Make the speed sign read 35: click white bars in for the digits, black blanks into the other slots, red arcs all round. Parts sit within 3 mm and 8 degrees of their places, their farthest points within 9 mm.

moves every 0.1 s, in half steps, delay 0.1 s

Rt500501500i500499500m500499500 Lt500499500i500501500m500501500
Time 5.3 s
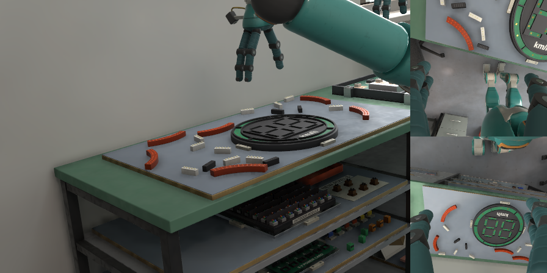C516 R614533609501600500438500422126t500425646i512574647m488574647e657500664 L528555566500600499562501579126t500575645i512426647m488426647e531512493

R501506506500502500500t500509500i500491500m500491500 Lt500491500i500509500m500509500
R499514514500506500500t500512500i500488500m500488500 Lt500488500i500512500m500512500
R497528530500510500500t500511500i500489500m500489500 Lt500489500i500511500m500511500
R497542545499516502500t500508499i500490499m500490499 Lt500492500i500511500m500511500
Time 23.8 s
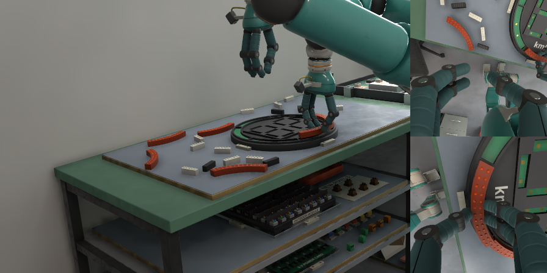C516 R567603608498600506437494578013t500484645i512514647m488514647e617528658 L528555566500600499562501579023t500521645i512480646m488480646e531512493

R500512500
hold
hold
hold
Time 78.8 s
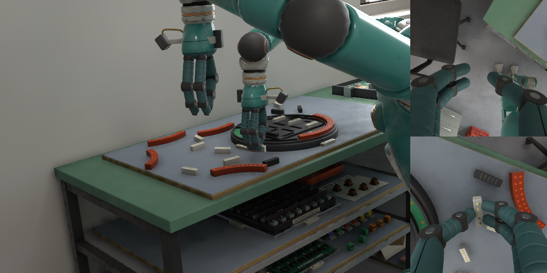C516 R525601584497600495450494414007t500488645i512511647m488512646e564535652 L495558501498600495534506594023t500521645i512480646m488480646e537520444

R546474579501520498500
R547484582501520498500
R548490583500520500500
R550498584500520500500
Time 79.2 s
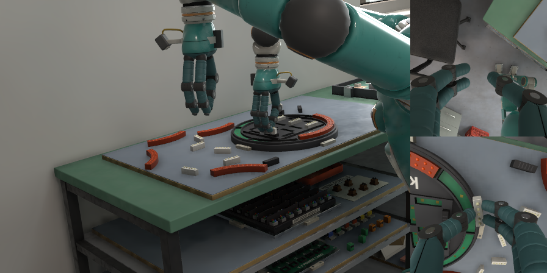C516 R535597602496600495438494422007t500488645i512511647m488512646e578532667 L495558501498600495534506594023t500521645i512480646m488480646e537520444

R548502583501522498500e581494555
R546506579501520498500e582496548
R542510568501516498500e573502539
R532512554500514500500e560502527
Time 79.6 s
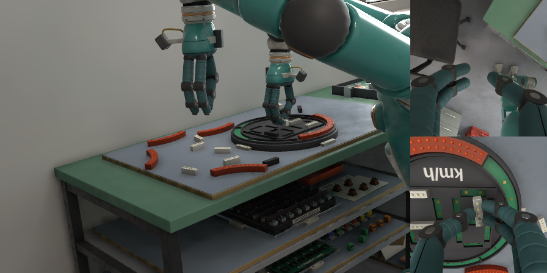C516 R545598618496600496427494432007t500488645i512511647m488512646e595532678 L495557501498600495534506594023t500521645i512480646m488480646e537520444

R521512535500510500500
R510512520501506498500
R504508508
R500502503
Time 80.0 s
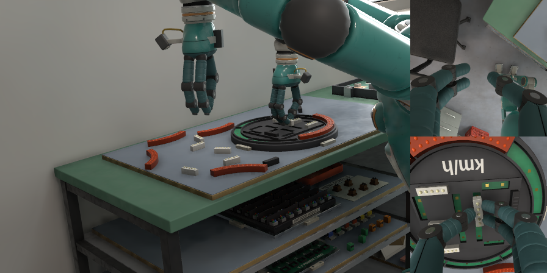C516 R548600624496600496423494436007t500488645i512511647m488512646e601533680 L495558501498600495534506594023t500521645i512480646m488480646e537520444

hold
hold
R500510497498504499500
R500518497500508497500
R501518498
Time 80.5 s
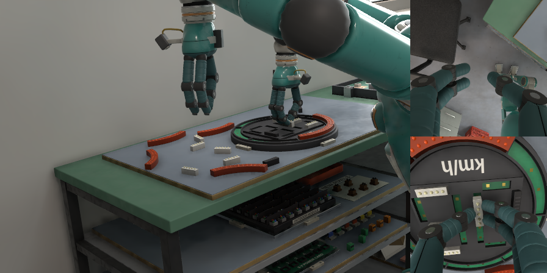C516 R548602623497600496422495438007t500488645i512511647m488512646e600533680 L495558501498600494534506594023t500521645i512480646m488480646e537520444

R500514500500502500500
R500510500
R500508500
hold
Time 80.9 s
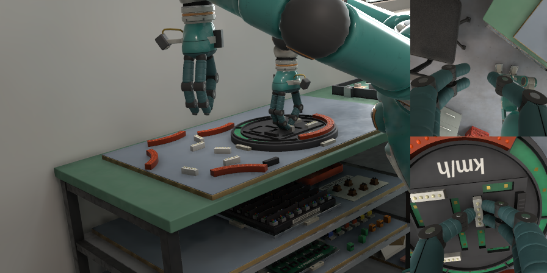C516 R548604623497600496421495439007t500488645i512511647m488512646e600534680 L495557501498600494534506594023t500521645i512480646m488480646e537520444

hold
hold
Rt500508497i500493498m500494498
Rt500501500i500499500m500499500
Rt500498500i500501500m500501500
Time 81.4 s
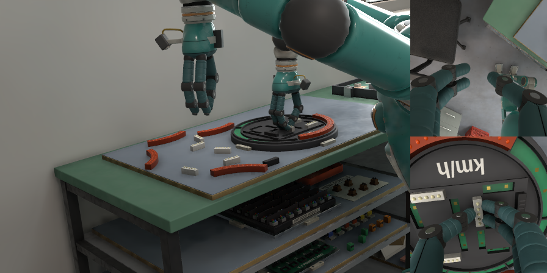C516 R548604623497600496421495439007t500488645i512512647m488513646e600534680 L495558501498600494534506594023t500521645i512480646m488480646e537520444

R500502500t500497500i500502500m500502500
Rt500496500i500503499m500503499
Rt500496500i500503499m500503499
Rt500496501
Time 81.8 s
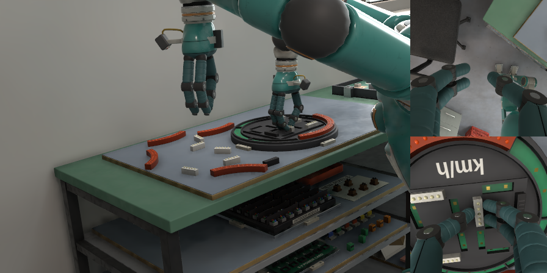C516 R548604623497600496421495439012t500486645i512514647m488515646e600534680 L495558501498600494534506594023t500521645i512480646m488480646e537520444

Rt500496500m500501500
R500494500501500498500t500496500
R500482500505498494500
R503476502510496490500i500501500
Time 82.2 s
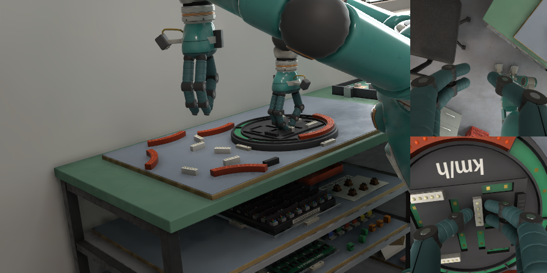C516 R549603623498600497421497439018t500482645i512516646m488517646e598534679 L495558501498600494534506594023t500521645i512480646m488480646e537520444

R511480508512496487500t500500501
R516490512511496488500
R513498509509496492500
R508506506505498494500m500500501
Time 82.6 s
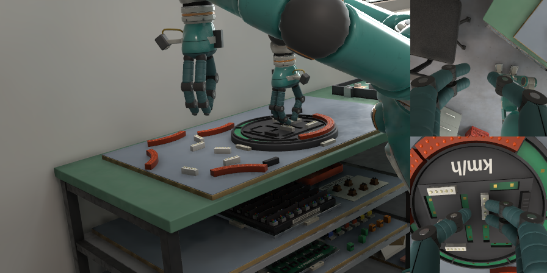C516 R551600625506600505423508436019t500481646i512517646m488517646e596532678 L495558501498600494534506594023t500521645i512480646m488480646e537520444

R502512501
R500516500
R500520500
R502528501m500503501
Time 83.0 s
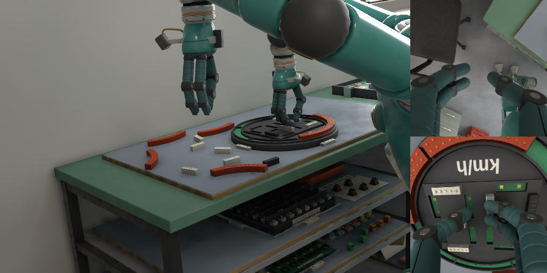C516 R551601626508599507424510436016t500481646i512515645m488514645e595533678 L495557501498600495534506594023t500521645i512480646m488480646e537520444

R503534502i500504503m500505502
R505536504i500507504m500507503
Ri500509505m500510505
Ri500511506m500512506
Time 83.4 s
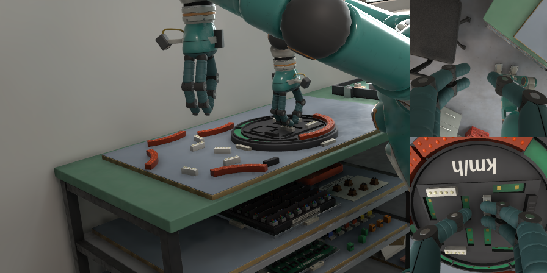C516 R551602625506600506424508436012t500481646i512510643m488510643e595534678 L496558501498600495534506594023t500521645i512480646m488480646e537520444

Ri500513507m500513506
Ri500514507m500515507
R505520506t500496500i500521507m500521506
R505498506i500523507m500523506
R496486492502496497500i500523506m500524505e487486491
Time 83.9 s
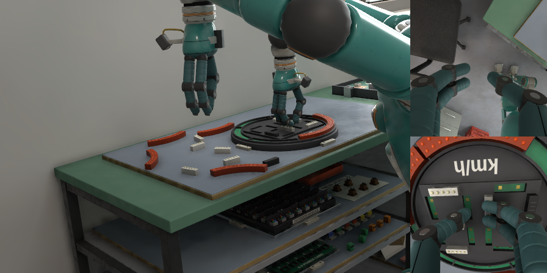C516 R552601626508600506424510436021t500479646i512517646m488517646e596533678 L496558501498600494534506594023t500521645i512480646m488480646e537520444

R476480465500486500500i500520504m500520504
R461482442499476502500i500510501m500507501
R451486424496468505500i500493498m500492498
R446492415494464505500i500488497m500488497
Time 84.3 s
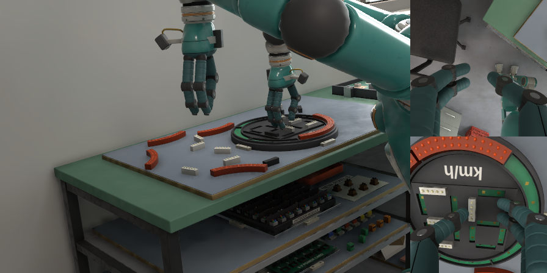C516 R544598615505600506435508425038t500477646i512532650m488532649e585532671 L495557501498600494534506594023t500521645i512480646m488480646e537520444

R444496411495464504500i500489497m500490497e422500440
R442498410495464504500e426502435
R441500412494462505500e433508436
R442504413492462504500e439514435
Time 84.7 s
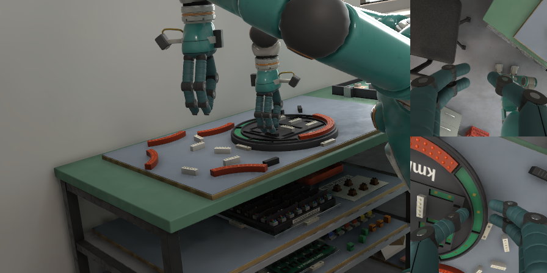C516 R532597596501600503458503409028t500477646i512522647m488523646e569533658 L495557501498600494534506594023t500521645i512480646m488480646e537520444

R444506414492464504500m500499500e444516434
R444508414493464502500e448516429
R442508413493462502500e450518423
R447512421492466501500e461518432
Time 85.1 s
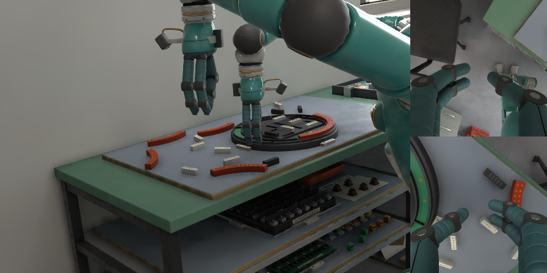C516 R520599576500600498485498401027t500477646i512522647m488522646e557536641 L495557501498600494534506594023t500521645i512480646m488480646e537519444

R456514435493472502500e470518440
R469514455496480502500
R481514471497486500500
R491510486497492500500
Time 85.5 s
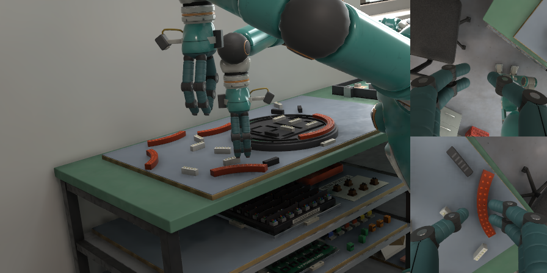C516 R512602566501600495502495400027t500477646i512522647m488522646e552540631 L495557501498600494534506594023t500521645i512480646m488480646e537520444

hold
hold
hold
R496510502
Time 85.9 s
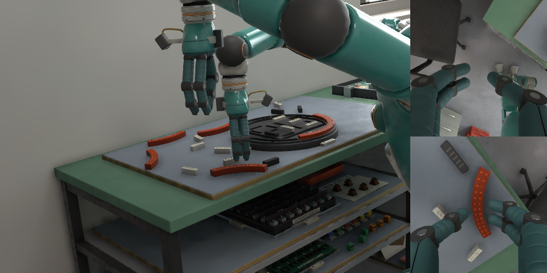C516 R512602565500600494503494400027t500477646i512522647m488522646e552540631 L495557501498600494534506594023t500521645i512480646m488480646e537520444

R490518503
R492522501500498500500
R494522501
R497522500
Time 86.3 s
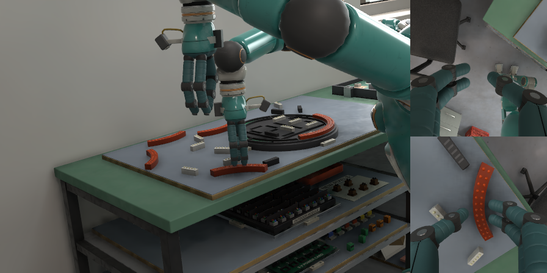C516 R511607565500600494504494400027t500477646i512522647m488522646e552543630 L495558501498600494534506594023t500521645i512480646m488480646e537520444

R500518500
R500512500
hold
hold
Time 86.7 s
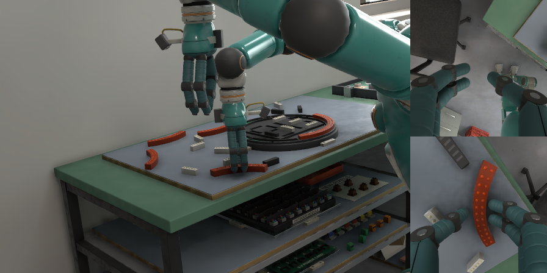C516 R510609565500600494504494400027t500477646i512522647m488522646e552545630 L495558501498600494534506594023t500521645i512480646m488480646e537520444

hold
Rt500506500i500495500m500496500
hold
Rt500506500i500495500m500496500
Rt500506500i500495500m500496500
Rt500506500i500495500m500496501
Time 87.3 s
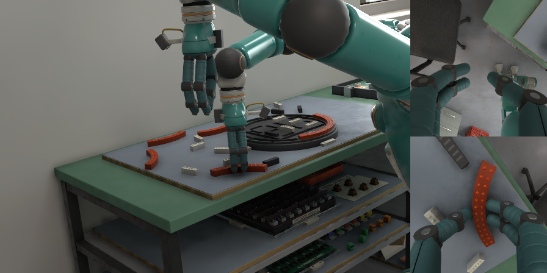C516 R510609565500600494504494400018t500483646i512517647m488518646e552545630 L495558501498600494534506594023t500521645i512480646m488480646e537520444

Rt500502499i500499499m500499500
Rt500507497i500494498m500495498
Rt500513494i500490496m500491496
Rt500517492i500487495m500488495
hold
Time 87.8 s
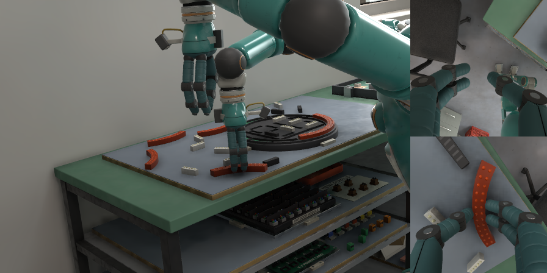C516 R510609565500600494504494400014t500485646i512516647m488517646e552545630 L495558501498600494534506594023t500521645i512480646m488480646e537520444

R500494500i500487495m500488496
R500484503t500516493
R502472514
R506464529500496500500
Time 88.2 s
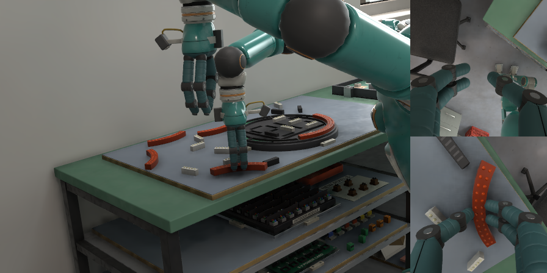C516 R510607566500600494504494400014t500486645i512516647m488517646e552543631 L495558501498600494534506594023t500521645i512480646m488480646e537520444

R509458552499490502500
R513460577500484500500e533472564
R517468595500480500500
R518476600502478501500
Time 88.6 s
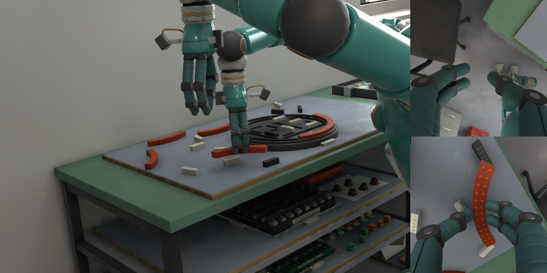C516 R513599579501600494512494401014t500486645i512516647m488517646e558538644 L495557501498600495534506594023t500521645i512480646m488480646e537520444

R518484603500478500500
R518488603500478500500
R518492603500478500500e551498565
R518496603503478500500e554496558
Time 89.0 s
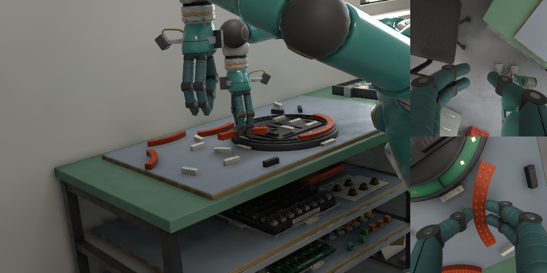C516 R517596601501600494529494404014t500486645i512516647m488517646e569539660 L495558501498600495534506594023t500521645i512480646m488480646e537520444

R517500605503480500500e555500553
R517502605500480500500e556502549
R518502603500478500500e555500543
R518504603502478501500
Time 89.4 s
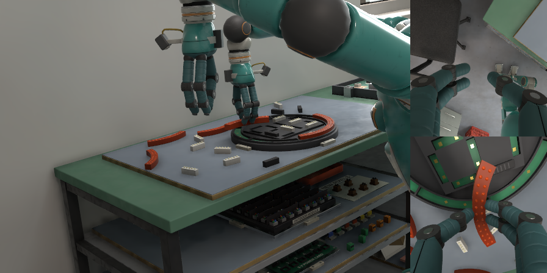C516 R520596624502600494543494410014t500486645i512516647m488517646e581539671 L495558501498600494534506594023t500521645i512480646m488480646e537520444

R518508603502478501500
R518510603500478500500
R516512593500480500500
R513512577502484501500
